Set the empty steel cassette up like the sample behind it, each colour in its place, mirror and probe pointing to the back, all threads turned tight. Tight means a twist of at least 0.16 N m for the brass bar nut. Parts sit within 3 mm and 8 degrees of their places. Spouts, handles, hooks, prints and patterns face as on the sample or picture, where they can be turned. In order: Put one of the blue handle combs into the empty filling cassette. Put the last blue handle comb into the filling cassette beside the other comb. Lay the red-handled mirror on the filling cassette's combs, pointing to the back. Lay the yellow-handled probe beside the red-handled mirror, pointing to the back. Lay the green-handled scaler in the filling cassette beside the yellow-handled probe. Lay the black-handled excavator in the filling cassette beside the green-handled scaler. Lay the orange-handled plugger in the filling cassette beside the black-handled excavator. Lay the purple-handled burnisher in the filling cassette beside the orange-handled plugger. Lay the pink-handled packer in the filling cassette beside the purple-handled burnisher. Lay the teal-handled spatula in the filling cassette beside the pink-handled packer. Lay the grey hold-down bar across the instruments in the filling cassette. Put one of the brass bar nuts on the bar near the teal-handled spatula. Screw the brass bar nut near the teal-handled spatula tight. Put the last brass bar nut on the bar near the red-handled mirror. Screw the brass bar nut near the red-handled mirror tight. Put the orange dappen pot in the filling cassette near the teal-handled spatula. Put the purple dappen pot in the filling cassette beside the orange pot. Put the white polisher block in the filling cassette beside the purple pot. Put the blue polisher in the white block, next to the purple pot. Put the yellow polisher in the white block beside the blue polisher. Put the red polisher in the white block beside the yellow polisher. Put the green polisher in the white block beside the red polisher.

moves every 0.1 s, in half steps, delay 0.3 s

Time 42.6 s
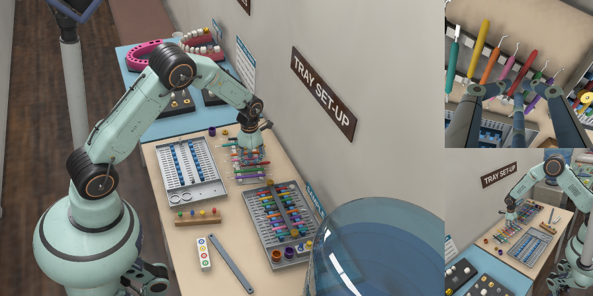C543 R518781541505600502511501401018t500477647i512507647m487507647e463659504

R499514498495500496500
R499520498493500496500
R499522498495500496500
R501520498
R502514499498500499500
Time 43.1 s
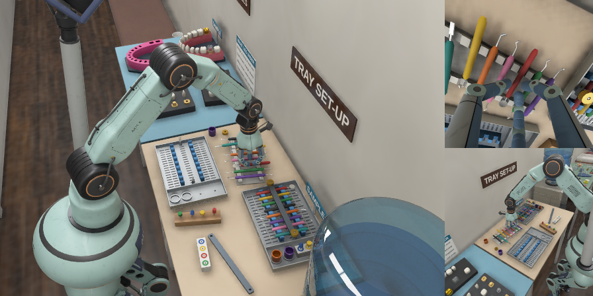C543 R518784541507600498511498401017t500477647i512507647m488507647e463660505

R501508498
hold
Ri501501500
hold
Rt500504500i498499500m503498500
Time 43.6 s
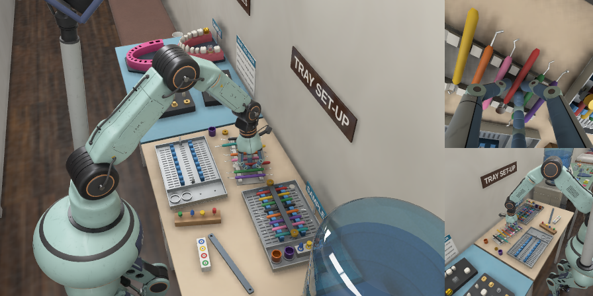C543 R518787540508600497511496401017t500477647i511507646m488507647e464662507

Ri497498500
Rt500503500
hold
Rt500502499
Ri498499500m502499499
Rt500503499i498498500m503499499
Rt500503499i497498500m503498499
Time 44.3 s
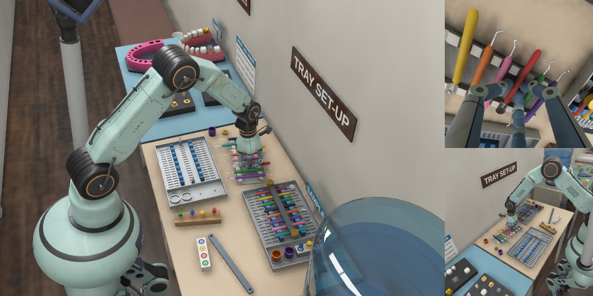C543 R518787540508600497511496401012t500480647i509505647m491505647e464661507

Rt500504498i497498499m503498499
Ri498497498
hold
Ri499497497m501498499
Ri500498497m500497499
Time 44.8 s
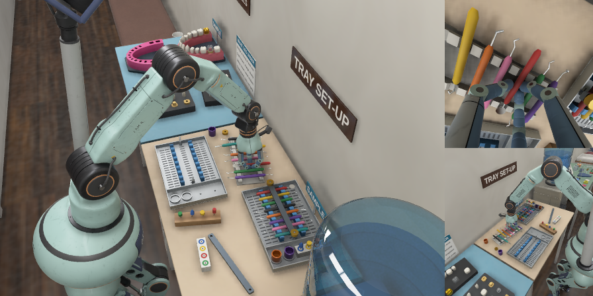C543 R518787540508600497511496401009t500481646i508505647m492505647e464661507

hold
R496496501
R487492501499500502500
R480494498501500504500
R476498497501500504500
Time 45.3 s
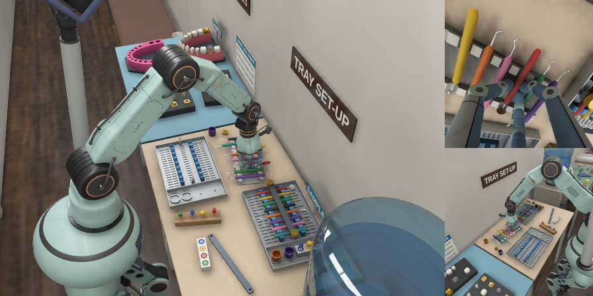C543 R518787540508600497511496401009t500481646i509505645m492505646e464661506

R480502496499500504500
R484504497499500504500
R492504500
hold
hold
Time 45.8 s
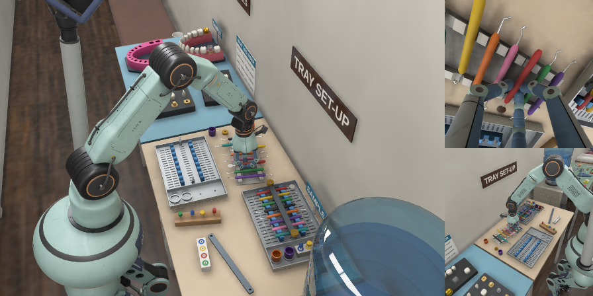C543 R513786540505600496511496401009t500481646i509505645m492505646e463660506

R500500500
Rt500495500i502501500m498501500
Rt500492500i504502500m496502500
Rt500490500i505503500m495503500
Rt500497500i501501500m495503500
Rt500502500m495503501
Rt500506500i498499500m497501502
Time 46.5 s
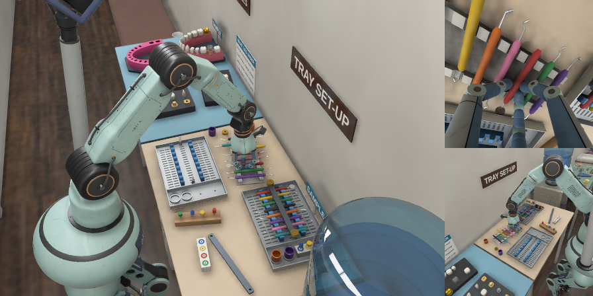C543 R512787540504600497511496401016t500475646i511506645m491505646e463660506

Rt500505501m498500504
Rt500502500m502497502
Rt500499500m503496502
Rm502496501
Rm501497500
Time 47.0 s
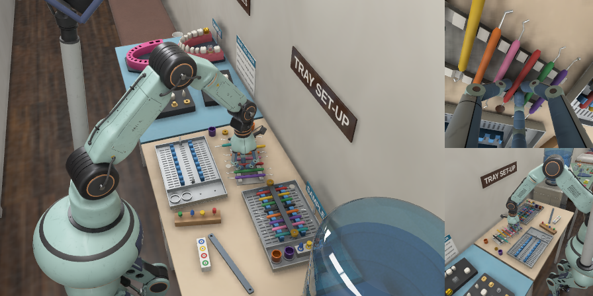C543 R512786540504600497511496401014t500479646i511506645m490507647e463659506

Rm499499498
Rm495503499
R500498500m491507500
R500488500m494506499
R502478501m496505499
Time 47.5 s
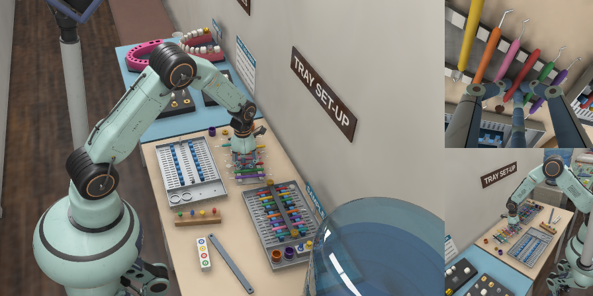C543 R512787540504600497511496401013t500477646i510506645m492503647e463660506

R506474502501500502500m500501500
Ri500500501m503498501
R502496501m503497501
Ri500500501
R502498501i499500501
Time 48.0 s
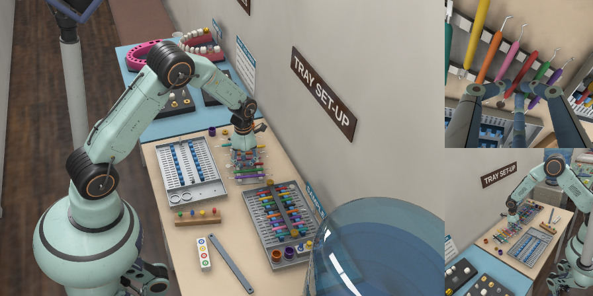C543 R513782540503600497511497401018t500477646i510506645m487509646e461658505

R506492502501500502500m501499500
R512486501503500505500
R520484504505498506500
R517492505505500506500
R512504503
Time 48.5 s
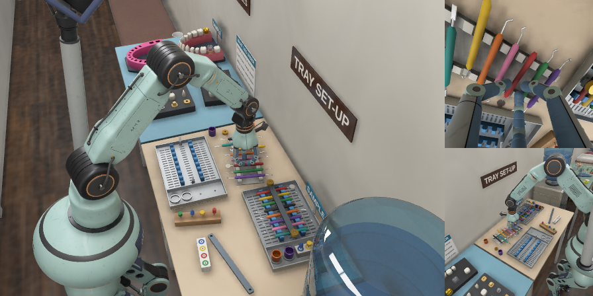C543 R513781540502600498511498401015t500477646i510506646m489506647e462658504

R504510501
R500508500
hold
hold
hold
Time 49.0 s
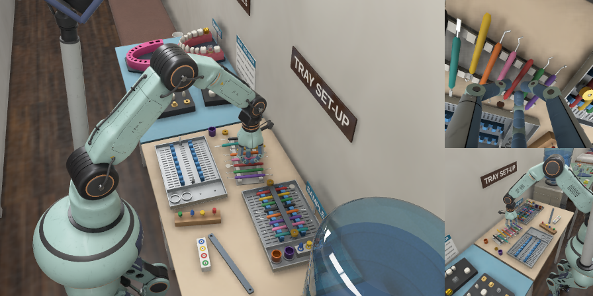C543 R517781541499600500511500401015t500477646i510506646m490506647e464660504

hold
Rt500504500i506503500m494503500
hold
hold
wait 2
R498506499498504499500
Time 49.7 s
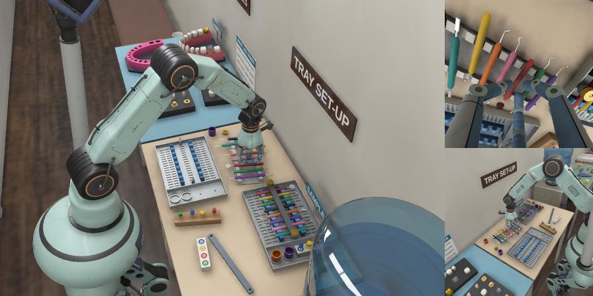C543 R516781541499600500511500401020t500481646i515509646m485509646e464660504

R498512499498508499500
R500518500498506499500
R500524500
R500522500500502500500
R500514500
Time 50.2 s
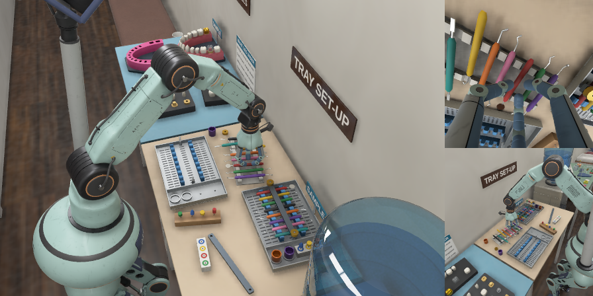C543 R516783541499600499507499400021t500481646i516509646m484509647e465661505

R500506500
hold
hold
hold
Rt500503500i496498500m504498500
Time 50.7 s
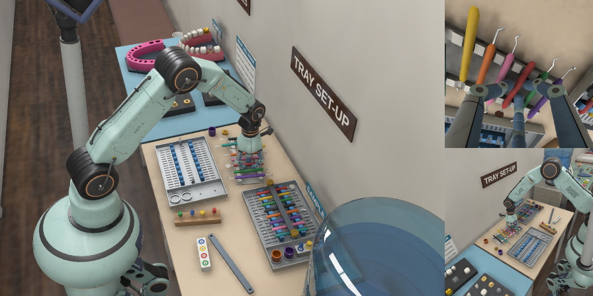C543 R516787541499600499506499400021t500481646i516509646m484509647e466663506

hold
hold
Rt500503501m504498500
Rt500504501i497498500m505496499
Rt500505500i497497499m506495498
Rt500506498i496496499m506495497
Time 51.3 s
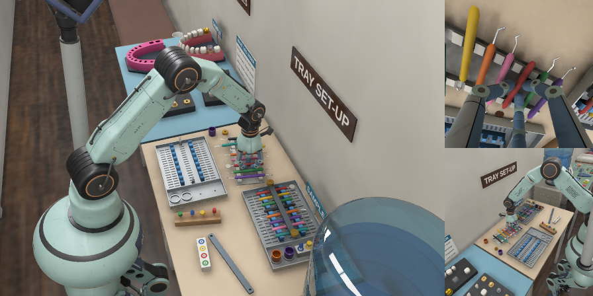C543 R516787541499600499506499400015t500483647i513508647m487508647e466663506

Rt500506496i496495498m505494496
Rt500507495
hold
hold
hold
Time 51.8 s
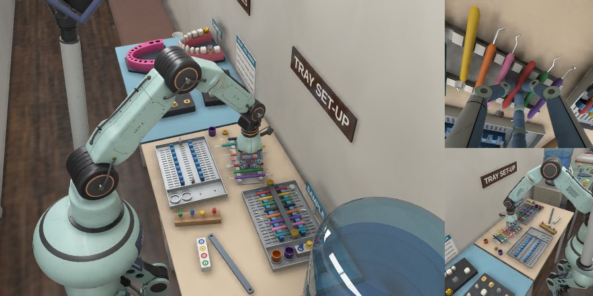C543 R516787541499600499506499400012t500484647i512507647m489507647e466663506

R500490500
R498478499500498500500
R495462503500492500500
R490450505500486500500
R483454508500476500500
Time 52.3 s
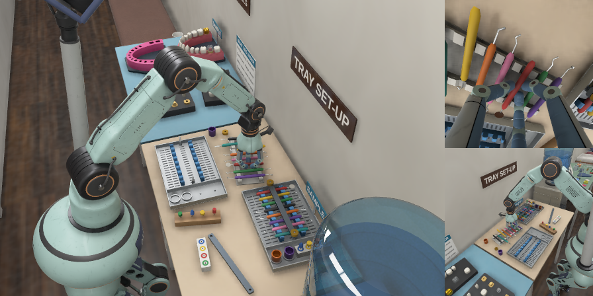C543 R516784541499600499507499400012t500484647i511507647m489507647e465661505

R476464510500466500500
R476474512500462500500
R476478512500462500500
R476482512499462502500
R476486512498464501500
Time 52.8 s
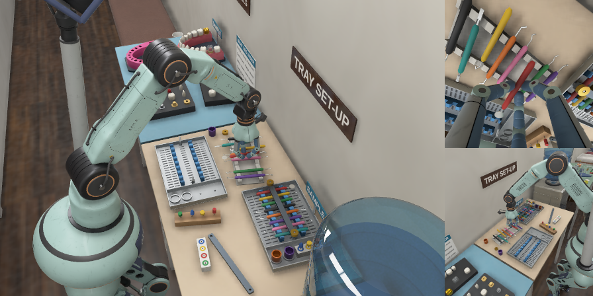C543 R511774543500600499531499405012t500484647i511507647m489507647e458655504

R476488512500464500500
R473490513500462500500
R474490511500462500500
R476490512500464500500
R476492512500464500500
